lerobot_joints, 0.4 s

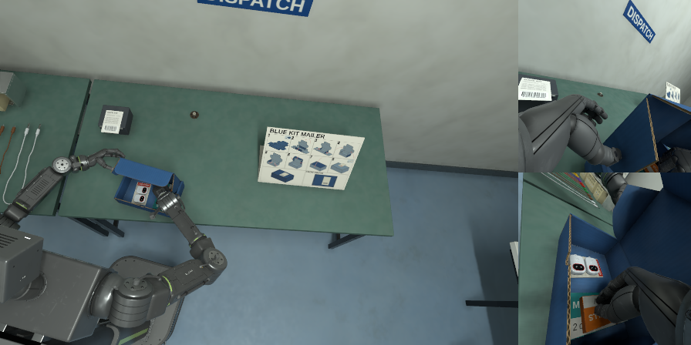R joints 32 34 -67 94 39 -42 6, 455 -58 847, 0 1 -100, 64 77 0, 2, tips 12 32 105, 17 46 106, 4 47 105, -10 47 102, -23 49 91. L joints 10 29 -20 83 97 -38 1, 524 134 943, 0 -91 -41, -100 0 0, 49, tips 11 -10 105, 18 -72 105, 3 -72 105, -10 -73 102, -23 -74 92. Torso joints 862. Base. Camera 139 -413 2227, 38 -1 -93, 26 -96 12
{"right_j1.pos": 31.6, "right_j2.pos": 34.0, "right_j3.pos": -67.1, "right_j4.pos": 93.6, "right_j5.pos": 39.3, "right_j6.pos": -41.9, "right_j7.pos": 6.0, "right_grip.pos": 2, "right_thumb_x.pos": 12.5, "right_thumb_y.pos": 32.2, "right_thumb_z.pos": 104.8, "right_index_x.pos": 17.5, "right_index_y.pos": 46.0, "right_index_z.pos": 105.8, "right_middle_x.pos": 3.8, "right_middle_y.pos": 47.0, "right_middle_z.pos": 105.2, "right_ring_x.pos": -10.2, "right_ring_y.pos": 47.1, "right_ring_z.pos": 101.8, "right_little_x.pos": -23.0, "right_little_y.pos": 48.9, "right_little_z.pos": 91.4, "left_j1.pos": 9.9, "left_j2.pos": 29.2, "left_j3.pos": -19.7, "left_j4.pos": 83.4, "left_j5.pos": 96.9, "left_j6.pos": -38.0, "left_j7.pos": 0.7, "left_grip.pos": 61, "left_thumb_x.pos": 11.2, "left_thumb_y.pos": -9.9, "left_thumb_z.pos": 104.5, "left_index_x.pos": 17.5, "left_index_y.pos": -71.7, "left_index_z.pos": 105.5, "left_middle_x.pos": 3.5, "left_middle_y.pos": -71.6, "left_middle_z.pos": 105.4, "left_ring_x.pos": -10.3, "left_ring_y.pos": -72.8, "left_ring_z.pos": 102.3, "left_little_x.pos": -23.0, "left_little_y.pos": -74.3, "left_little_z.pos": 91.7, "t1.pos": 862.4, "forward.pos": 0.0, "left.pos": 0.0, "turn_left.pos": 0.0}

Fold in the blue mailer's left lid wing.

{"right_j1.pos": 31.4, "right_j2.pos": 33.7, "right_j3.pos": -67.3, "right_j4.pos": 92.5, "right_j5.pos": 39.3, "right_j6.pos": -41.0, "right_j7.pos": 5.6, "right_grip.pos": 5, "right_thumb_x.pos": 13.5, "right_thumb_y.pos": 30.1, "right_thumb_z.pos": 104.8, "right_index_x.pos": 17.5, "right_index_y.pos": 47.8, "right_index_z.pos": 104.7, "right_middle_x.pos": 3.9, "right_middle_y.pos": 46.9, "right_middle_z.pos": 105.1, "right_ring_x.pos": -10.2, "right_ring_y.pos": 47.1, "right_ring_z.pos": 101.7, "right_little_x.pos": -23.0, "right_little_y.pos": 49.7, "right_little_z.pos": 91.4, "left_j1.pos": 15.1, "left_j2.pos": 24.7, "left_j3.pos": -26.0, "left_j4.pos": 81.6, "left_j5.pos": 89.8, "left_j6.pos": -33.7, "left_j7.pos": 7.5, "left_grip.pos": 70, "left_thumb_x.pos": 14.5, "left_thumb_y.pos": -3.0, "left_thumb_z.pos": 104.5, "left_index_x.pos": 17.5, "left_index_y.pos": -71.9, "left_index_z.pos": 105.5, "left_middle_x.pos": 3.5, "left_middle_y.pos": -71.8, "left_middle_z.pos": 105.4, "left_ring_x.pos": -10.3, "left_ring_y.pos": -72.9, "left_ring_z.pos": 102.3, "left_little_x.pos": -23.0, "left_little_y.pos": -74.2, "left_little_z.pos": 91.7, "t1.pos": 861.7, "forward.pos": 0.1, "left.pos": 0.2, "turn_left.pos": 0.0}
